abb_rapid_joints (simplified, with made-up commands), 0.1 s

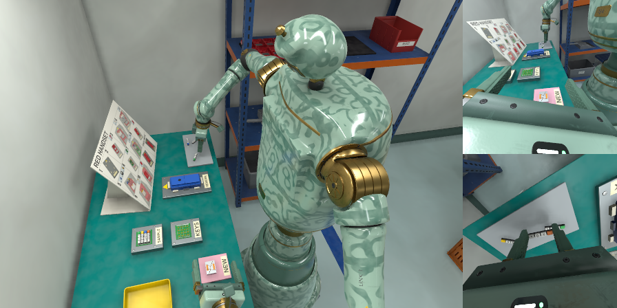R joints -29 78 -6 113 73 -63 65, 282 -462 857, 13 -3 -99, 29 96 1, 48. L joints 9 49 -31 91 -69 79 -148, 345 179 944, -1 -99 -16, -93 7 -36, 110. Torso joints 415. Base. Camera 411 575 1748, -19 -71 -67, -97 25 2
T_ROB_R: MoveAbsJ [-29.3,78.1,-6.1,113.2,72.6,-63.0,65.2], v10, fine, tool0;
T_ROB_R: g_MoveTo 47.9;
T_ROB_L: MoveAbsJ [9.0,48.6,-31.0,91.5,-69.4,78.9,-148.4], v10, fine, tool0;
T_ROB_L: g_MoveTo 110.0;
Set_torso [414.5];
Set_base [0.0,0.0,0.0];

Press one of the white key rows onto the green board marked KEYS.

T_ROB_R: MoveAbsJ [-28.0,75.9,-7.5,119.6,62.8,-63.4,58.3], v300, fine, tool0;
T_ROB_R: g_MoveTo 35.7;
T_ROB_L: MoveAbsJ [9.0,48.6,-31.1,91.4,-69.4,78.9,-148.5], v10, fine, tool0;
